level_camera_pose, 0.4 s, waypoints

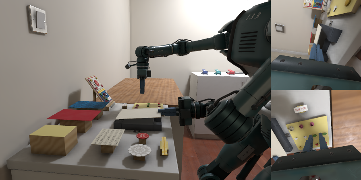R 38 195 963, 0 100 0, 11 0 99, 21. L 105 235 715, -99 8 13, 9 100 0, 0. Base. Camera 291, 0 19 98, 100 0 0
R509549491500600500511500599021 L526559429401508513509600500000 B500500500

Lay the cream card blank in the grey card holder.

L526562429401504514505600503000
